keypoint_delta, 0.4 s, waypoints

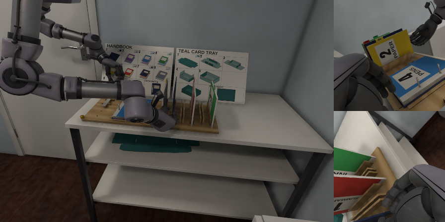R 34 393 710, 18 15 97, 67 70 -23, 16, tips 15 31 124, 22 62 125, 5 62 126, -12 63 121, -32 64 109. L -261 386 1016, 21 90 -39, -90 33 28, 30, tips 15 -24 124, 22 -69 126, 5 -69 125, -11 -40 66, -27 -38 60. Base. Camera 491, 2 48 88, 100 -5 0

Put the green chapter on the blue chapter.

R602486494491491501517469501t500500500i500500500m500500499r500500500l500499500 L500500500497501501505498499t500500500i500500500m500500500r500500500l500500500 B500500500
